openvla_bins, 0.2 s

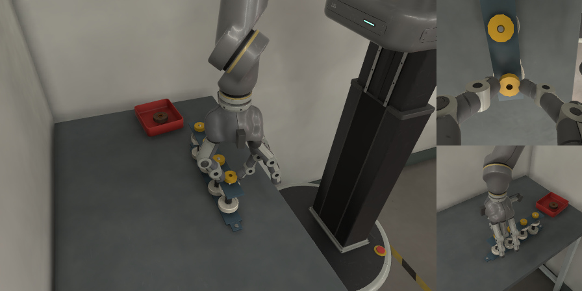R 27 58 718, -2 77 64, 98 -10 16, 22, tips 0 -24 175, 30 95 176, 0 22 178, -30 94 176. Base. Camera 629, 2 -77 -63

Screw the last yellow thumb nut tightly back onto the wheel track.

127 130 130 128 128 128 12 128 128 128 128 128 128 128 128 128 128 128 128 128 128 128
